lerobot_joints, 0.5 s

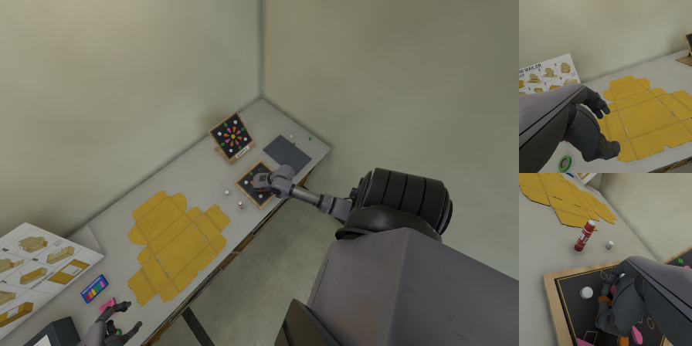R joints -22 17 104 30 -47 -23, 342 -323 792, 0 0 -100, 94 35 0, 4, tips 16 30 108, 22 55 110, 5 44 66, -12 42 59, -27 39 53. L joints -4 31 125 45 -75 16, 440 281 1013, -7 -34 -94, -98 18 1, 50, tips 15 -14 124, 23 -79 125, 5 -79 125, -11 -41 66, -27 -38 59. Torso joints 569. Base. Head -60 65. Camera 190 -53 1660, 21 -37 -90, -87 -50 0
{"right_j1.pos": -21.8, "right_j2.pos": 17.5, "right_j3.pos": 104.1, "right_j4.pos": 29.8, "right_j5.pos": -46.5, "right_j6.pos": -22.6, "right_grip.pos": 4, "right_thumb_x.pos": 16.0, "right_thumb_y.pos": 30.1, "right_thumb_z.pos": 108.4, "right_index_x.pos": 21.6, "right_index_y.pos": 55.0, "right_index_z.pos": 110.1, "right_middle_x.pos": 5.0, "right_middle_y.pos": 43.7, "right_middle_z.pos": 66.0, "right_ring_x.pos": -11.6, "right_ring_y.pos": 41.7, "right_ring_z.pos": 58.9, "right_little_x.pos": -27.5, "right_little_y.pos": 39.1, "right_little_z.pos": 53.3, "left_j1.pos": -4.5, "left_j2.pos": 31.1, "left_j3.pos": 124.5, "left_j4.pos": 45.5, "left_j5.pos": -75.1, "left_j6.pos": 16.3, "left_grip.pos": 52, "left_thumb_x.pos": 15.1, "left_thumb_y.pos": -13.9, "left_thumb_z.pos": 124.0, "left_index_x.pos": 23.4, "left_index_y.pos": -79.0, "left_index_z.pos": 125.2, "left_middle_x.pos": 5.0, "left_middle_y.pos": -79.4, "left_middle_z.pos": 124.9, "left_ring_x.pos": -11.4, "left_ring_y.pos": -40.5, "left_ring_z.pos": 65.6, "left_little_x.pos": -27.1, "left_little_y.pos": -37.7, "left_little_z.pos": 59.3, "t1.pos": 568.7, "forward.pos": 0.0, "left.pos": 0.0, "turn_left.pos": 0.0, "pan.pos": -60.2, "tilt.pos": 64.7}

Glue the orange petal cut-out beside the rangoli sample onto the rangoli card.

{"right_j1.pos": -21.9, "right_j2.pos": 17.4, "right_j3.pos": 104.4, "right_j4.pos": 29.6, "right_j5.pos": -46.8, "right_j6.pos": -22.3, "right_grip.pos": 7, "right_thumb_x.pos": 16.2, "right_thumb_y.pos": 27.7, "right_thumb_z.pos": 108.3, "right_index_x.pos": 21.6, "right_index_y.pos": 57.1, "right_index_z.pos": 110.2, "right_middle_x.pos": 5.0, "right_middle_y.pos": 43.5, "right_middle_z.pos": 66.1, "right_ring_x.pos": -11.7, "right_ring_y.pos": 41.4, "right_ring_z.pos": 59.0, "right_little_x.pos": -27.7, "right_little_y.pos": 38.9, "right_little_z.pos": 53.4, "left_j1.pos": -4.4, "left_j2.pos": 31.1, "left_j3.pos": 124.6, "left_j4.pos": 45.5, "left_j5.pos": -75.2, "left_j6.pos": 16.3, "left_grip.pos": 52, "left_thumb_x.pos": 15.2, "left_thumb_y.pos": -14.2, "left_thumb_z.pos": 124.1, "left_index_x.pos": 23.4, "left_index_y.pos": -78.5, "left_index_z.pos": 125.3, "left_middle_x.pos": 5.0, "left_middle_y.pos": -80.0, "left_middle_z.pos": 124.9, "left_ring_x.pos": -11.5, "left_ring_y.pos": -40.5, "left_ring_z.pos": 65.1, "left_little_x.pos": -27.2, "left_little_y.pos": -37.6, "left_little_z.pos": 59.3, "t1.pos": 568.5, "forward.pos": 0.0, "left.pos": -0.2, "turn_left.pos": 0.0, "pan.pos": -60.2, "tilt.pos": 64.7}
